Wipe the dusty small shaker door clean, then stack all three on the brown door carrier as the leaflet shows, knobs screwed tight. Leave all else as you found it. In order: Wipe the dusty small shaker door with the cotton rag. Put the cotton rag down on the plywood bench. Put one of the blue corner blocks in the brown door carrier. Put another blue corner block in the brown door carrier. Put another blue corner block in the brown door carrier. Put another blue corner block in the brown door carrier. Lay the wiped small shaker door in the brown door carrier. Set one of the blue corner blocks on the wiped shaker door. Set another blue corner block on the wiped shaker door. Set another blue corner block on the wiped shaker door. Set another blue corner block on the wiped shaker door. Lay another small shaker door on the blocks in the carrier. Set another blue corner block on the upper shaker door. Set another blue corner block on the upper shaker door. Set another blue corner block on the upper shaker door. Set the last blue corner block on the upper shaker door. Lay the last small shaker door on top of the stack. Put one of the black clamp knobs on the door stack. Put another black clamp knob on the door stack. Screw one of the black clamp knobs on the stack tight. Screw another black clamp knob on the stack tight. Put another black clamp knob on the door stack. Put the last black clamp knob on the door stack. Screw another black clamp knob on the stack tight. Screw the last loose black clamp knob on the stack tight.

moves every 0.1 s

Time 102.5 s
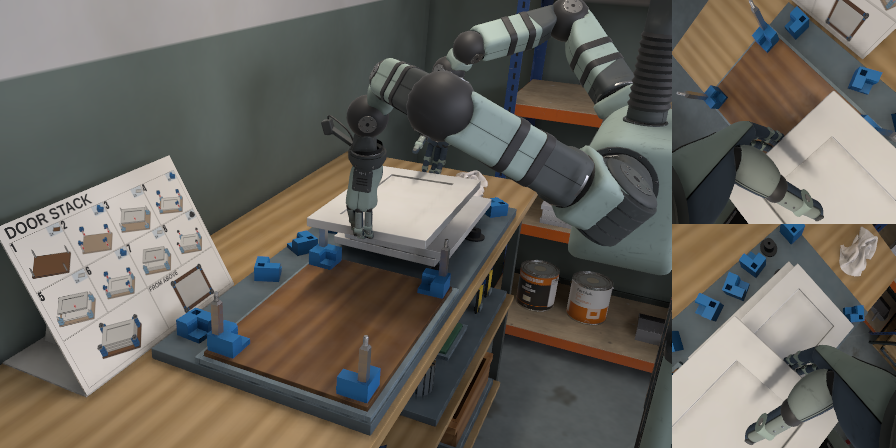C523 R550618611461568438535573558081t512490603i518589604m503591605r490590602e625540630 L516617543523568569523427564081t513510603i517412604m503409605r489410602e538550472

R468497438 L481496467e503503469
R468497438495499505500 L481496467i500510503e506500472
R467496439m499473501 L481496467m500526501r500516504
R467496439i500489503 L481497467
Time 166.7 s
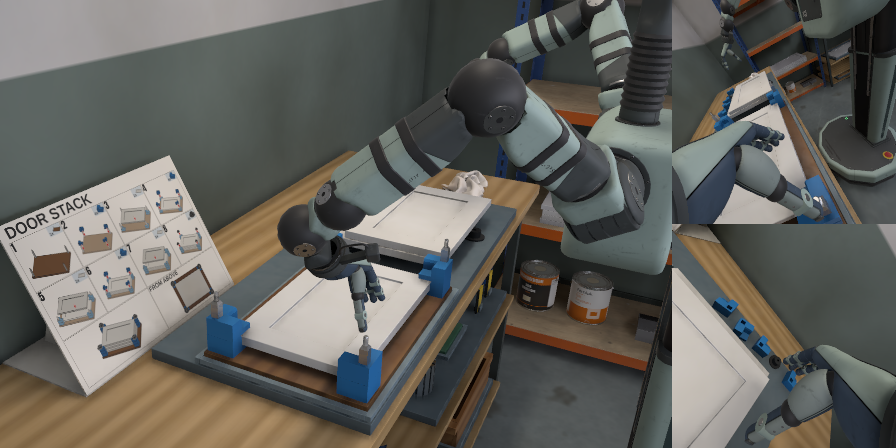C523 R564621662504600498409505541081t512490603i518588605m503589605r489590602e641534631 L518631478535593487473497404081t513511603i518411604m503410605r489410602e549541451

R502506503495520492500 L508500540492472505500e514490491
R503506503494520492500 L508501539492471504500
R503506503493520493500 L508501539491471503500
R503506503493520494500 L508501539491471502500
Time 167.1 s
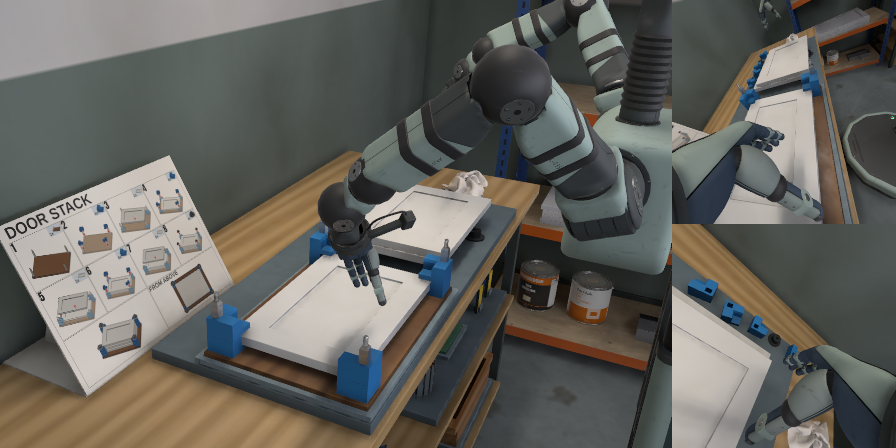C523 R565624663515598485429521567081t512490603i518588605m503589605r489590602e631533628 L521632498535593491520483404081t513511603i518411604m503410605r489410602e554537449

R504506503492520494500 L507501539491471502500
R504506503492520494500 L507502539491471501500
R504506504492520495500 L507502539492471499500
R504507504491520496500 L507502539492471498500
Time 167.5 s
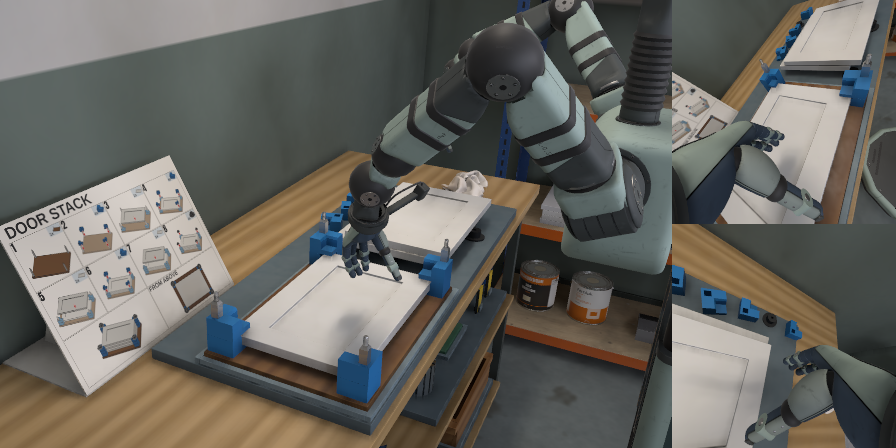C523 R566627664517594472451533580081t512490603i518588605m503589605r489590602e624536628 L523632513538592493554472421081t513511603i518411604m503410605r489410602e553532460

R505507503491519497500 L507502538492471497500
R505506503491519497500 L507502537492471496500
R506506503491520498500 L506501537493471495500
R505507502490520499500 L506501537494471494500
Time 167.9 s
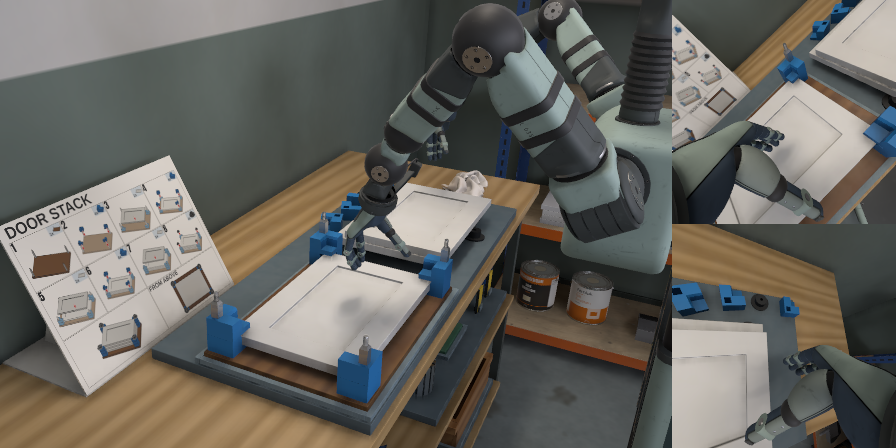C523 R568630665510588453482548586081t512490603i518588605m503589605r489590602e620540631 L525633532545589501581459459081t513511603i518411604m503410605r489410602e551529479

R505507502490520500500 L507502537494470493500
R505506502490520500500 L507502536495470492500
R506506502490520500500 L506502535496471492500
R506506502491520501500 L506502535497471492500
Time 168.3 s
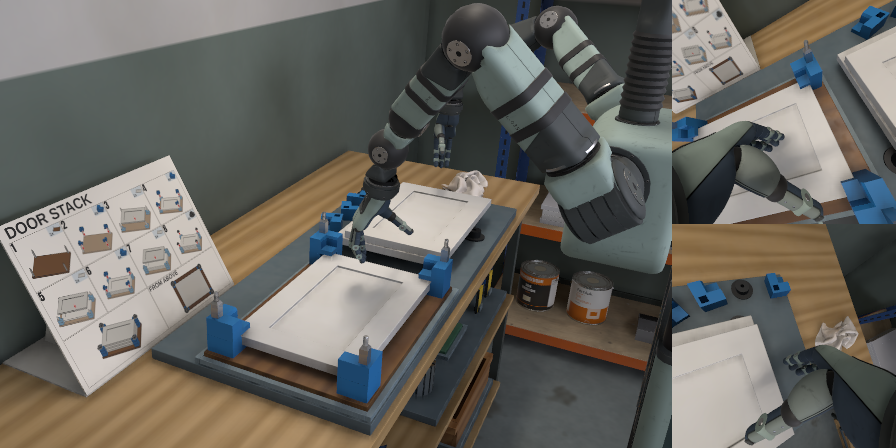C523 R569633666497580441504559580081t512490603i518588605m503589605r489590602e620546635 L527634547552585514586449495081t513511603i518411604m503410605r489410602e550532495

R506506501491520502500 L507502535498471492500
R506506501491519504500 L507502534499471492500
R507506501491519504500 L507502533500471491500
R506506501492518504500 L507502534501471491500
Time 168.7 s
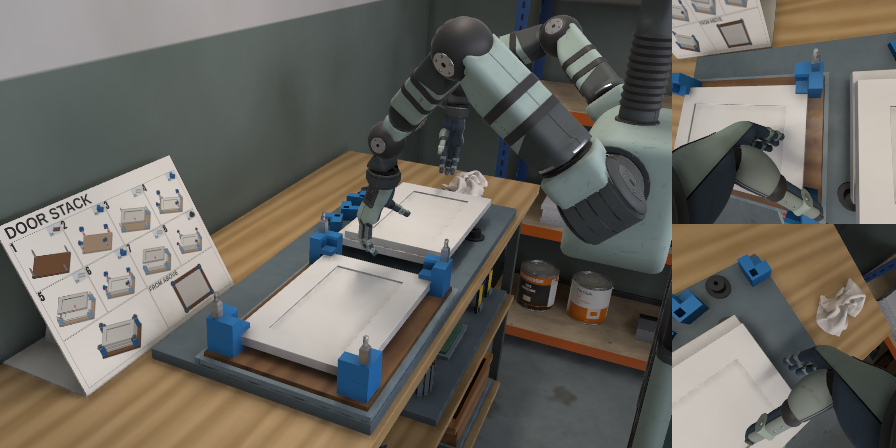C523 R571636667472570434527572565081t512490603i518588605m503589605r489590602e626551640 L529635565551577537570437535081t513511603i518411604m503410605r489410602e548538505

R504504500494514503500 L507502533502471492500
R503502499496509502500 L507502533503471492500
R502501498498505501500 L508502533504471492500
L508502532505472493500
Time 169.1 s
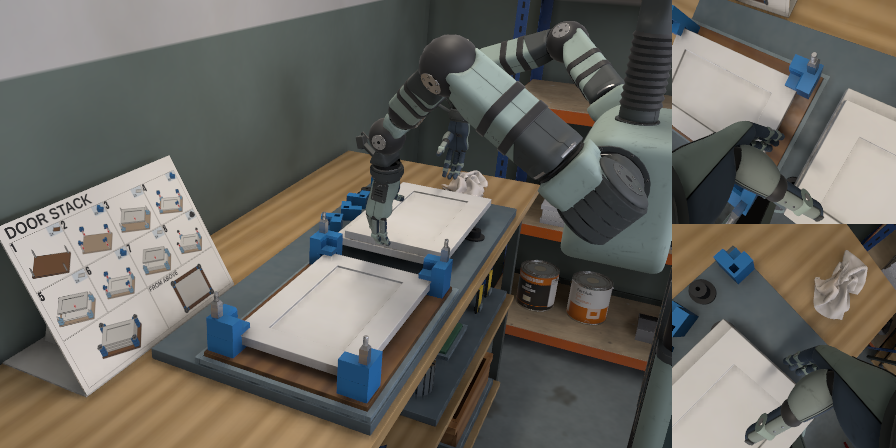C523 R572637668460564435534576555081t512490603i518588605m503589605r489590602e631554643 L532636581539570560541428556081t513511603i518411604m503410605r489410602e545545511

L506502526504477495500
L505501518503484497500
L503500509502491498500
hold
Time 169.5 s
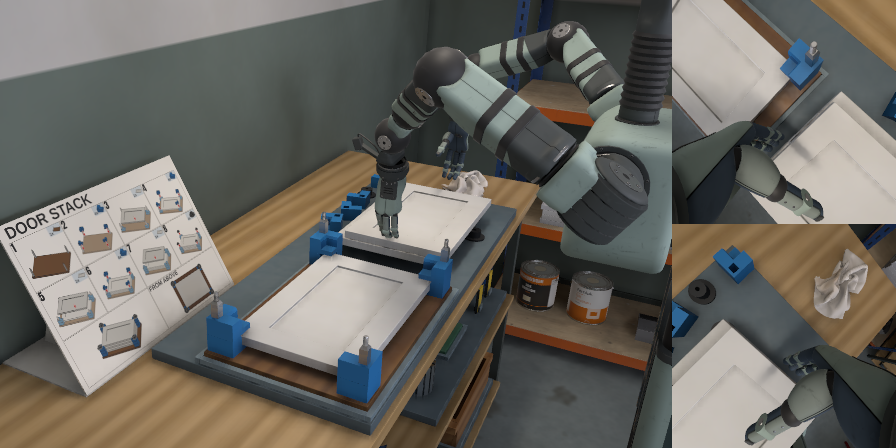C523 R572637668460564435534577555081t512490603i518588605m503589605r489590602e631554643 L533637591526565572521424561081t513511603i518411604m503410605r489410602e544550514

L501499499501499500500
hold
hold
hold
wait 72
